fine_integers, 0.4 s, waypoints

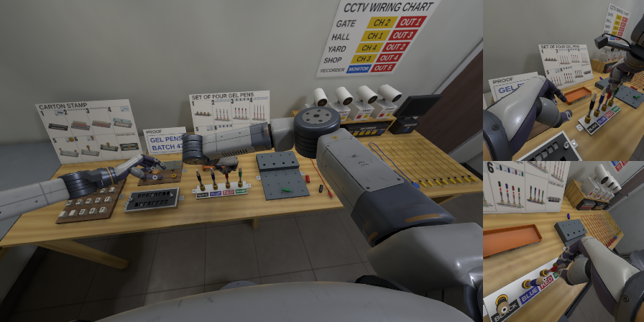R 540 7 137, 0 0 -100, 55 -83 0, 3, tips 15 37 124, 23 55 125, 6 56 125, -10 43 56, -22 42 51. L 534 250 174, 3 -73 -68, -92 24 -30, 10, tips 15 -29 124, 15 -64 125, 7 -44 74, -10 -40 66, -21 -39 60. Base. Head -7 49. Camera 128 -8 658, 66 -8 -75, -12 -99 0
54024,652,13749,-30065,-9082,-32,301,1476,3729,12373,2342,5455,12518,576,5604,12460,-1025,4305,5610,-2198,4182,5074,53381,24986,17424,14255,-21122,9445,1000,1521,-2898,12403,1545,-6428,12486,651,-4369,7410,-992,-4006,6596,-2101,-3897,5952,0,0,0,-1196,8492

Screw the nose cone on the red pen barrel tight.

53898,584,13740,-30126,-8905,-69,0,1580,4237,12276,2347,5165,12421,575,5396,12355,-1038,4317,5565,-2150,4157,5103,53343,24892,17479,14253,-21130,9451,1019,1524,-2852,12404,1533,-6443,12485,642,-4362,7338,-995,-4005,6598,-2069,-3901,5964,2,-12,-2,-1187,8494
